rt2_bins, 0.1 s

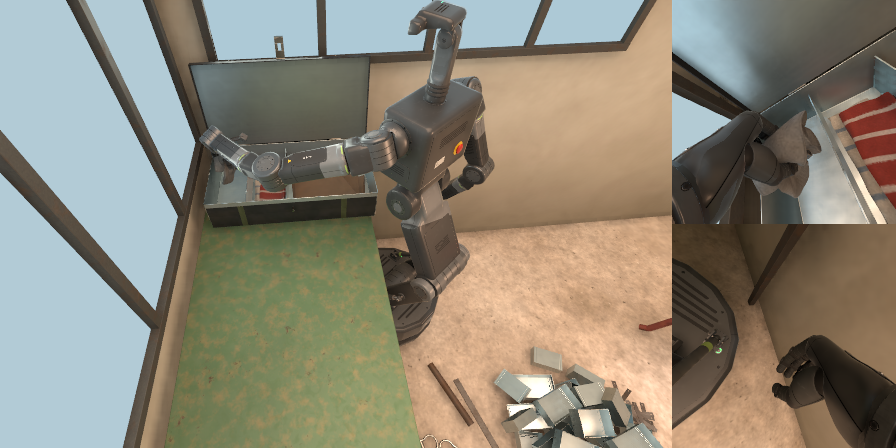R 67 -297 493, -27 -8 -96, 96 -4 -27, 16, tips 15 31 125, 21 62 126, 4 62 125, -13 62 122, -27 65 110. L 615 411 970, -1 0 -100, -87 49 1, 16, tips 17 -27 125, 21 -59 127, 4 -57 125, -13 -51 122, -28 -52 109. Base. Camera -495 885 1933, 46 -45 -77, -70 -71 0

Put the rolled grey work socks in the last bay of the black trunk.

0 128 128 128 128 128 128 213 128 128 128 128 128 128 128 128 128 128 128 128 128 128 128 129 127 118 128 127 127 251 128 128 128 128 128 128 128 128 128 128 128 128 128 128 128 128 128 128
